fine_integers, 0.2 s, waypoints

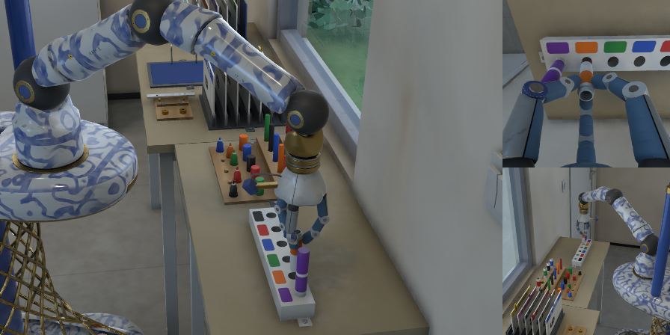R 626 -173 115, 0 0 -100, 14 99 0, 15, tips 0 -16 146, 13 8 146, -13 7 145. Base. Camera 758 -1243 867, -18 85 -49, 98 22 3
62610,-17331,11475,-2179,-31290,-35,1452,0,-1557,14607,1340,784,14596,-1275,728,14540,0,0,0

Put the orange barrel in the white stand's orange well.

62498,-17399,10648,-2182,-31290,-33,25,0,-138,13915,-469,-387,13408,407,-209,13564,-13,-12,0
